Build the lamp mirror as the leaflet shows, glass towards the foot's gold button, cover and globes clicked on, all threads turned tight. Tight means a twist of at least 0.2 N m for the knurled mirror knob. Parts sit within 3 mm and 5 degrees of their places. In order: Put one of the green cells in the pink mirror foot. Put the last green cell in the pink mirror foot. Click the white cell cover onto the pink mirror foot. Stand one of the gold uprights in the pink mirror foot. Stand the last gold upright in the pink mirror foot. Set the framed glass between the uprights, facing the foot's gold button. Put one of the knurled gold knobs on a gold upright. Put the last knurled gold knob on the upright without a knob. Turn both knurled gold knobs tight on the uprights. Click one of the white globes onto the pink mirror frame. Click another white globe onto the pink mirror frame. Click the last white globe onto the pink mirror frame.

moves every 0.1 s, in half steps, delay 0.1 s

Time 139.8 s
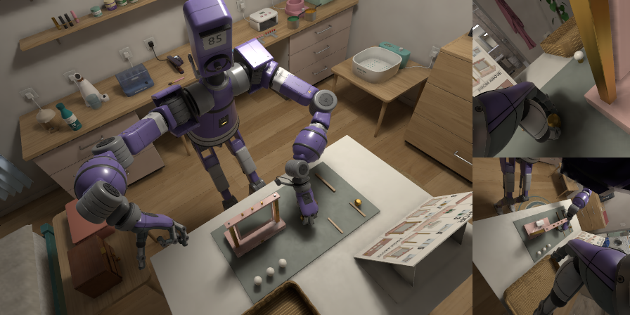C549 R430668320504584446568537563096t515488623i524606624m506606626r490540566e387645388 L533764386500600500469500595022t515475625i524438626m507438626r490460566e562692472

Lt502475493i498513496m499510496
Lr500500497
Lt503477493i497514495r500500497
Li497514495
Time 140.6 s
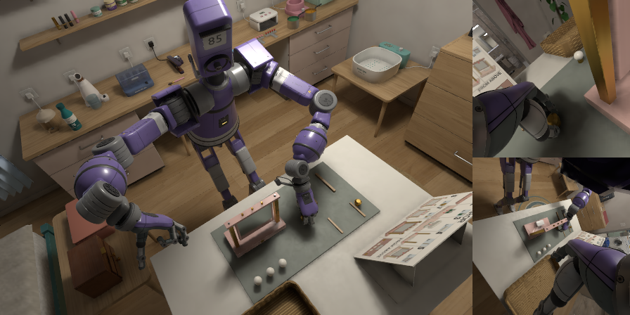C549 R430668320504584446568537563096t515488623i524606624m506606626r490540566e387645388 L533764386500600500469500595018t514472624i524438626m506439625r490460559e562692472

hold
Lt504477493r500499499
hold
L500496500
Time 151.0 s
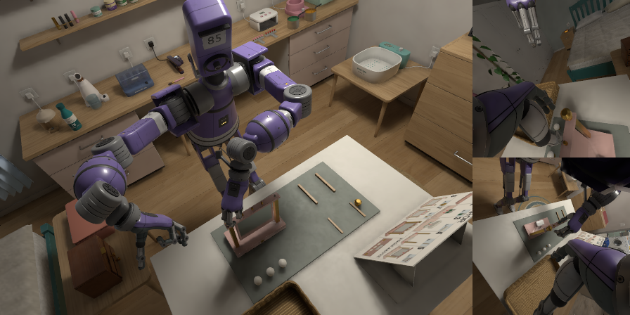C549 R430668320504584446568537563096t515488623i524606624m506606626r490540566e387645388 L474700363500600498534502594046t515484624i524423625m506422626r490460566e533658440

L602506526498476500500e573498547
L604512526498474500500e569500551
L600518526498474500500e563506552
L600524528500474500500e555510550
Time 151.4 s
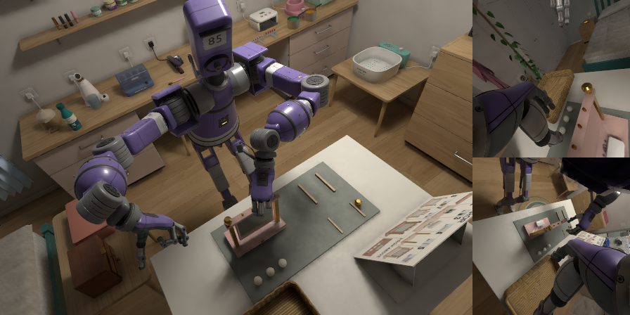C549 R430668320504584446568537563096t515488623i524606624m506606626r490540566e387645388 L495701368500600495516505599046t515484624i524423625m506422626r490460566e549657450

L600530528500474498500e551514550
L598530527500476498500e547516551
L596536527500476500500e540518548
L596538527500474500500e536518549
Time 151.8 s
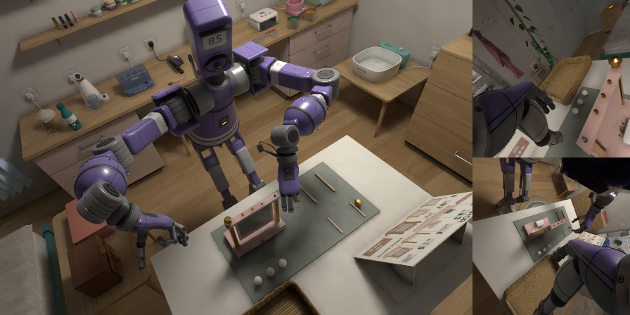C549 R430668320504584446568537563096t515488623i524606624m506606626r490540566e387645388 L517707374501600495497505600046t515484624i524423625m506422626r490460566e560660461

L596540529500472500500e532518549
L594546529500472500500
L590544528500474500500
L590546530502474500500
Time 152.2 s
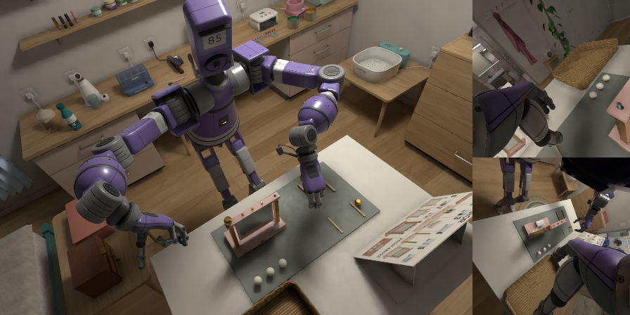C549 R430668320504584446568537563096t515488623i524606624m506606626r490540566e387645388 L537716380502600494477506597046t515484624i524422625m506422626r490460566e567665472

L590548530502474500500
L590550530502472500500e516518536
L588552530502472500500e514516534
L586552530502472500500e511518533
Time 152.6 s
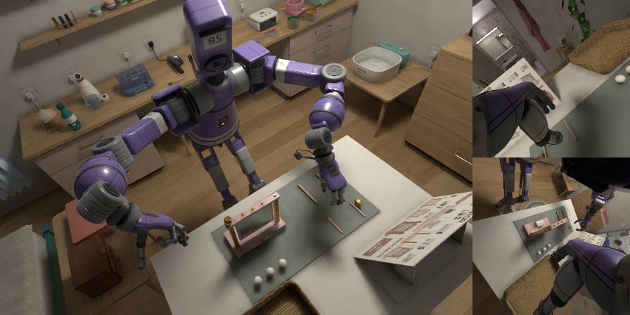C549 R430668320504584446568537563096t515488623i524606624m506606626r490540566e387645388 L556727387502600496458504591046t515484624i524422625m506422626r490460566e572670481

L586554532502472502500e507522529
L582556533502472502500e506522525
L582558531502472502500e503522520
L578562532502472502500e500526514
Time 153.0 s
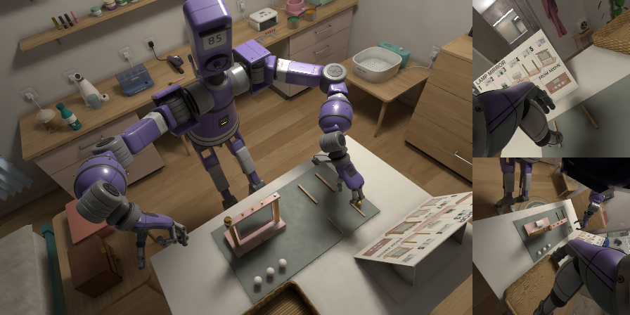C549 R430668320504584446568537563096t515488623i524606624m506606626r490540566e387645388 L574739394502600498440502580046t515484624i524422625m506422626r490460566e574674487

L572560529502472502500e498524511
L557560525502476502500e496526503
L535552515500484502500e495524497
L513538506500492500500
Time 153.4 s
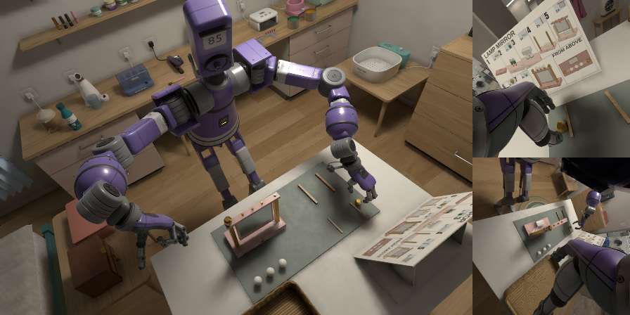C549 R430668320504584446568537563096t515488623i524606624m506606626r490540566e387645388 L588751400500600500427500568046t515484624i524422625m506422626r490460566e573679489

L502524502
L500508500
hold
hold
hold
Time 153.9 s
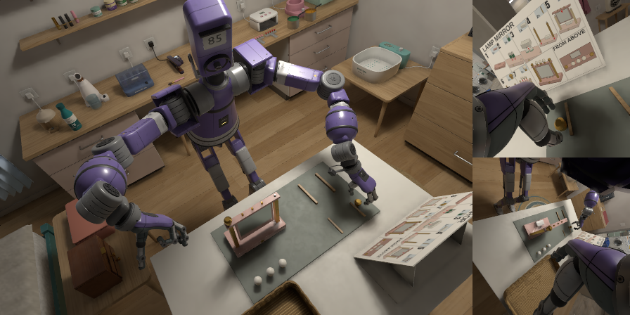C549 R430668320504584446568537563096t515488623i524606624m506606626r490540566e387645388 L589755400500600500425500566046t515484624i524422625m506422626r490460566e572682488

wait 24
L502520498t500493500i500505500m500505500
L501540496
L502546498t500494500i500505500m500505500
L500534498t500496500i500504500m500505500
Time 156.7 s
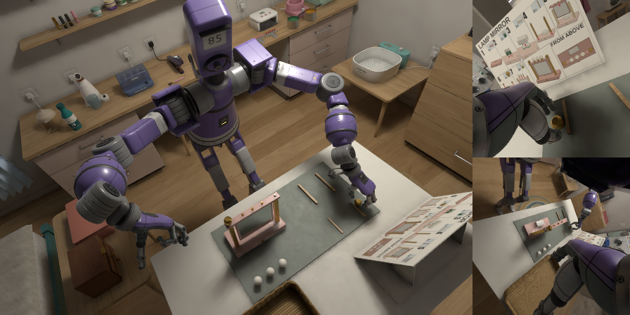C549 R430668320504584446568537563096t515488623i524606624m506606626r490540566e387645388 L589761399500600500425500566036t515478624i524427625m506427626r490460566e572684487

L500518500t500496500i500504500m500505500
Lt500496500i500504500m500506500
Lt500496500i500504500m500506500
Lt500495500i500504500m500506500
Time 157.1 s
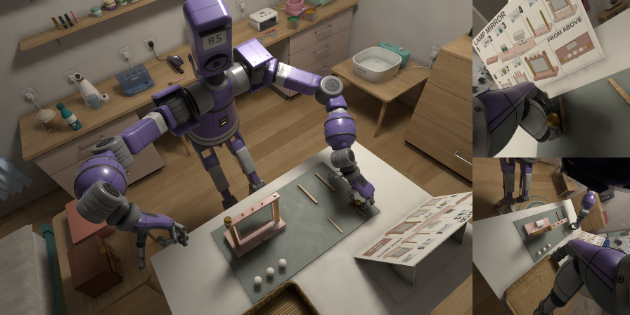C549 R430668320504584446568537563096t515488623i524606624m506606626r490540566e387645388 L589764399500600500425500566026t515474625i524432625m506433626r490460566e571687486

Lt500495500i500504500m500506500
Lt500500499i500505500m500501499
Lt500497499i500501500m500503499
Lt500489497i499503499m500506498r500500499
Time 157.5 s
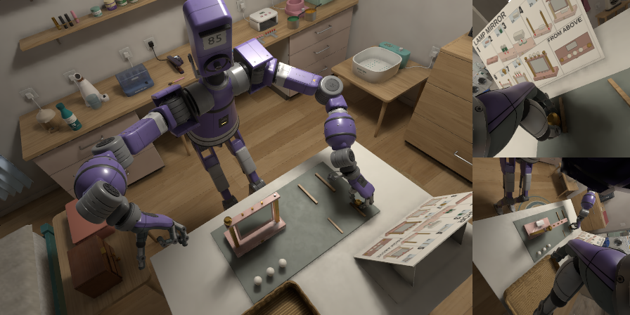C549 R430668320504584446568537563096t515488623i524606624m506606626r490540566e387645388 L589764399500600500425500566022t515473625i524436626m506436626r490460566e571687486

Lt501480495i499506498m500509497r500500497
Lt501482495
Lr500500497
Lr500500497
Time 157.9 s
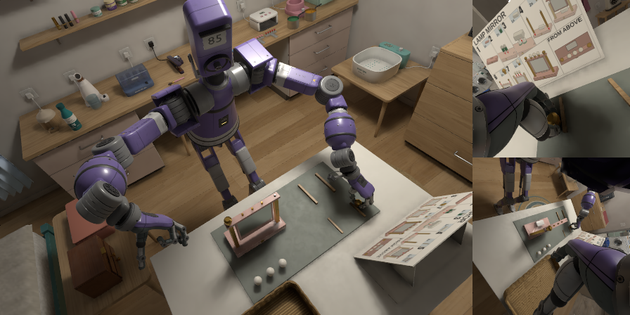C549 R430668320504584446568537563096t515488623i524606624m506606626r490540566e387645388 L589764399500600500425500566019t515471624i524436625m506437626r490460563e571687486

hold
Lr500500497
hold
Lr500499497
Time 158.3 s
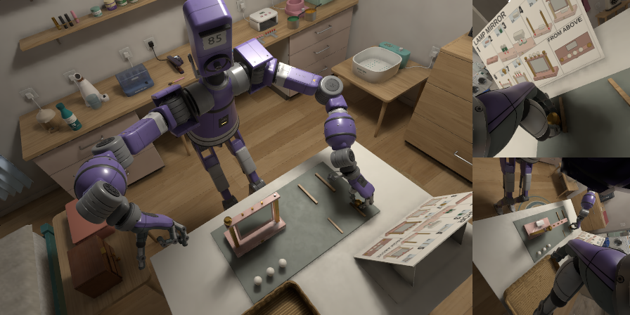C549 R430668320504584446568537563096t515488623i524606624m506606626r490540566e387645388 L589764399500600500425500566019t515471624i524436625m507437626r490460560e571687486

hold
hold
Lr500499499
L500488500500502500500
L496468499
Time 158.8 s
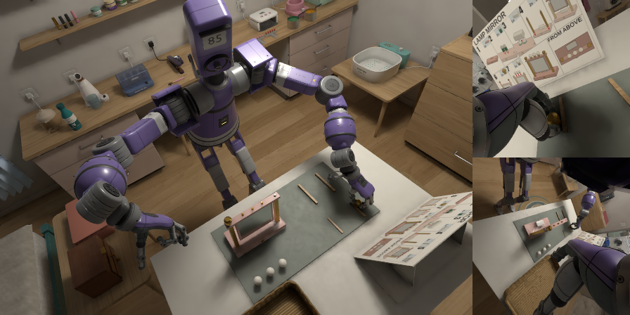C549 R430668320504584446568537563096t515488623i524606624m506606626r490540566e387645388 L589764399500600500425500566019t515471624i524436625m507437626r490458557e571687486

L481446497498506500500t502484496r500499499e512470510
L456436493498512498500e512466510
L435432488498514498500t502482495i498508498m499510496e509468507
L423436486500514500500t502480493i498509497m499511495
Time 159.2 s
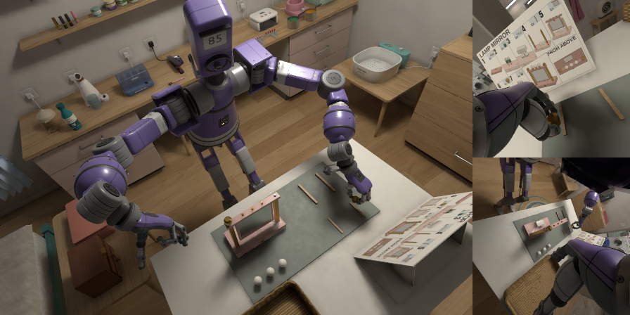C549 R430668320504584446568537563096t515488623i524606624m506606626r490540566e387645388 L583753398501600499430501571019t516471625i524436625m506437626r490457556e573682488

L417436485500516500500t502478493i498510497m499512495
L417440485500518500500
L415442488500518500500
L415442488500516500500e496474478
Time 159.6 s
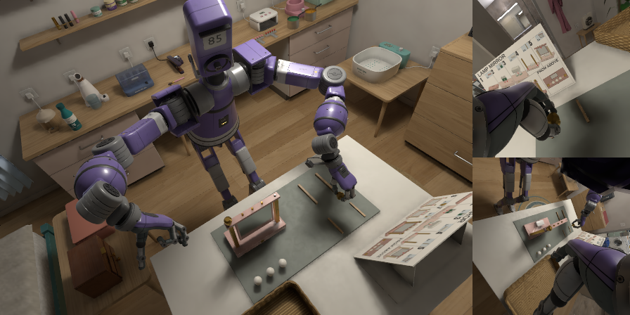C549 R430668320504584446568537563096t515488623i524606624m506606626r490540566e387645388 L566739395501600498438502579019t516470625i523436625m505437626r490457556e573677487

L413442486500516500500e493470473
L415442486500516500500e491472469
L415440488500516500500e488474465
L415440488500518500500e486472462
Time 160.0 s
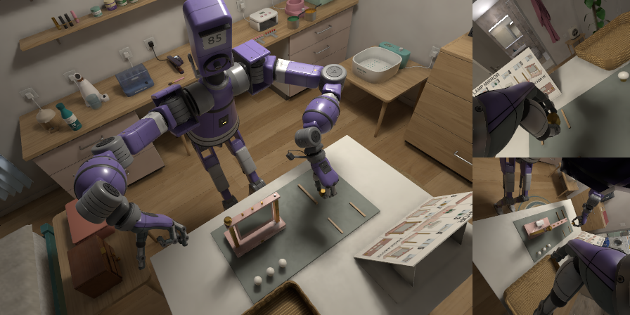C549 R430668320504584446568537563096t515488623i524606624m506606626r490540566e387645388 L547727393501600498448503585019t516470625i523436625m505437626r490457556e572671482

L417438485500518502500e483470460
L417438485502516502500e479468457
L417440487502516500500t501479493e476468455
L417438485502516500500e472466454
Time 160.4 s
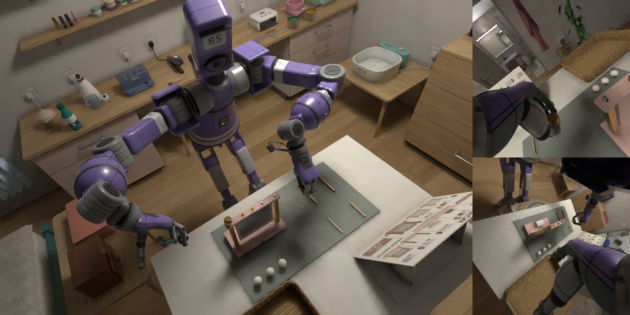C549 R430668320504584446568537563096t515488623i524606624m506606626r490540566e387645388 L529714390501600498459502591019t516470625i523436625m505437626r490457556e568665473

L418444485502516502500e468472453
L418444483502516502500e466470455
L431466487502514500500e467478459
L454492491500510500500e477490473
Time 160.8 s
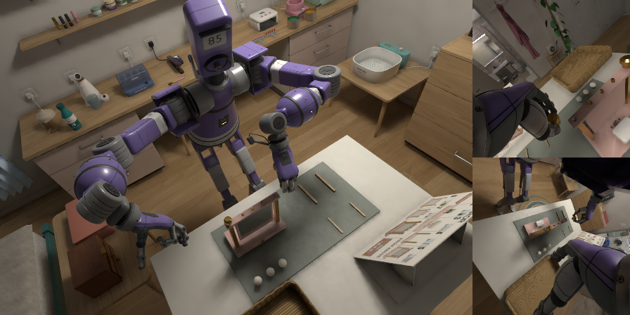C549 R430668320504584446568537563096t515488623i524606624m506606626r490540566e387645388 L512702387500600500470501595019t516470624i523436625m505437626r490457556e562659463

L475510496500506500500
L491510497
hold
L500500500t500479493m500511495
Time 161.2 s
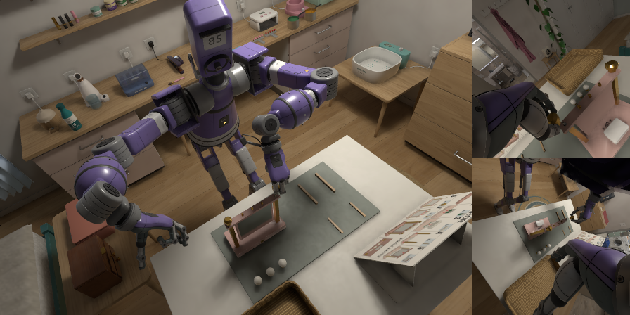C549 R430668320504584446568537563096t515488623i524606624m506606626r490540566e387645388 L507703386501600500474501597019t516470624i523436625m505437626r490457556e558658459

hold
hold
hold
hold
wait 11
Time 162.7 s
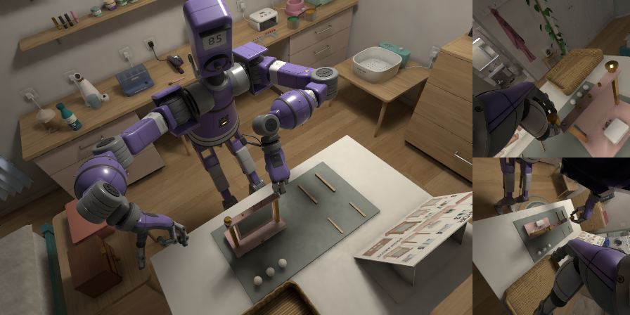C549 R430668320504584446568537563096t515488623i524606624m506606626r490540566e387645388 L507703386501600500474501597019t515470624i523436625m506437626r490457556e558658459

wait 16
L500500500
L498504498
L497508496
L495510497498500500500t500479493i499511496
L495510497
L495510497498498500500
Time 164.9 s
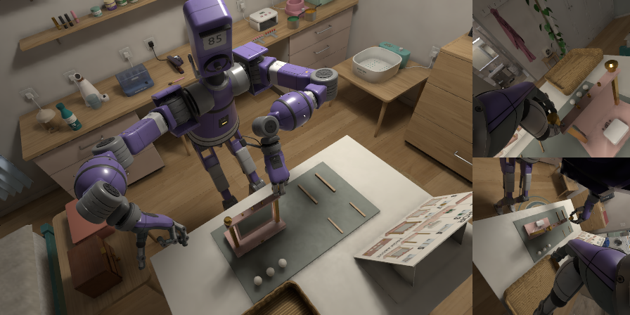C549 R430668320504584446568537563096t515488623i524606624m506606626r490540566e387645388 L506705385501600499474501597019t515470624i524436625m506437626r490457556e558659459

L497510496
L498510498
L498510500
L500510500
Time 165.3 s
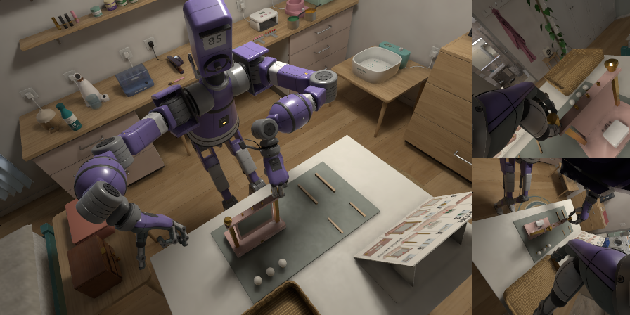C549 R430668320504584446568537563096t515488623i524606624m506606626r490540566e387645388 L506707385501600498473502596019t514470624i524436625m506437626r490457556e558660458

L500510500
L500510500
L500508500t503479493
L500504500
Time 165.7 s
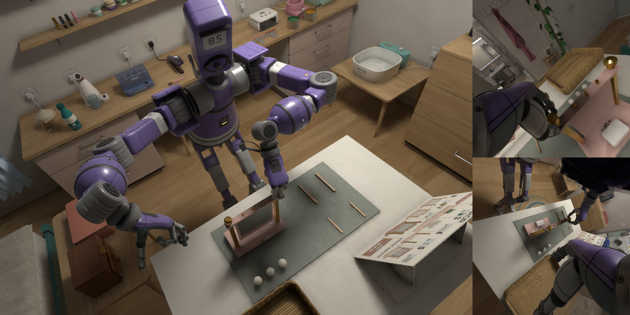C549 R430668320504584446568537563096t515488623i524606624m506606626r490540566e387645388 L506709385500600498473502596019t514470624i524436625m506437626r490457556e558661458

hold
hold
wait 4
R514506514506506499500t500511502i500496501m500496500
R531514527512514498500t500516502i500490501m500490500
